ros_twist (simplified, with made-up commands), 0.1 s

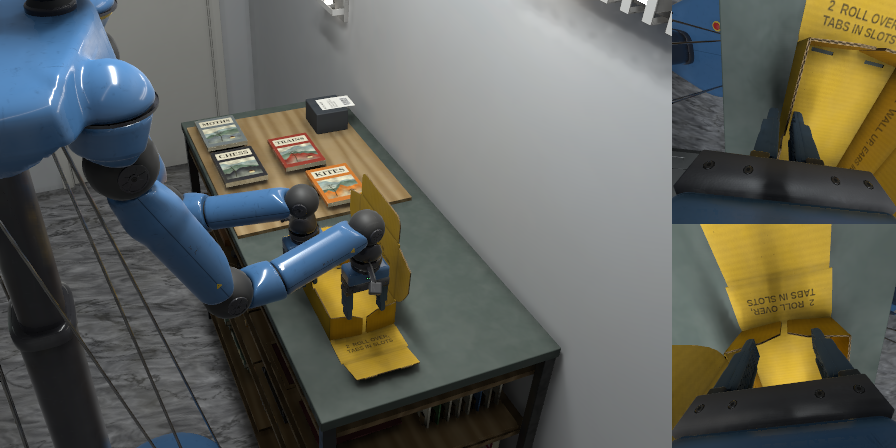R 537 -124 80, 1 0 -100, -100 0 -1, 69. L 455 23 72, 4 0 -100, 100 1 4, 18. Base. Camera 30 -1215 1189, 30 75 -59, 93 -37 1

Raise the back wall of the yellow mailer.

right_twist: {linear: {x: 0.000, y: 0.000, z: 0.000}, angular: {x: 0.00, y: 0.00, z: 0.00}}
right_gripper: {position: 0.070}
left_twist: {linear: {x: 0.023, y: 0.186, z: 0.053}, angular: {x: -0.34, y: -0.03, z: 1.14}}
left_gripper: {position: 0.000}
cmd_vel: {linear: {x: 0.000, y: 0.000}, angular: {z: 0.00}}
